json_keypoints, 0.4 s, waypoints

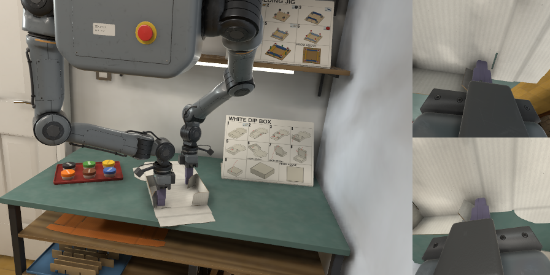R 431 -92 21, -11 -4 -99, 90 41 -12, 0. L 240 -23 14, 0 0 -100, -91 -41 0, 0. Base. Camera -789 -279 603, 95 10 -30, 13 -99 8
{"right": {"points": [444.6, -86.3, 140.6, 422.1, -95.7, 22.7, 440.2, -87.5, 20.3]}, "left": {"points": [239.8, -23.1, 133.9, 230.7, -27.5, 13.9, 248.9, -19.2, 13.9]}, "base": [0.0, 0.0, 0.000]}

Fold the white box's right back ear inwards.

{"right": {"points": [415.8, -110.4, 136.4, 406.0, -114.9, 16.4, 424.7, -106.4, 16.3]}, "left": {"points": [239.1, -22.2, 128.9, 229.4, -26.5, 8.9, 248.9, -17.7, 8.9]}}
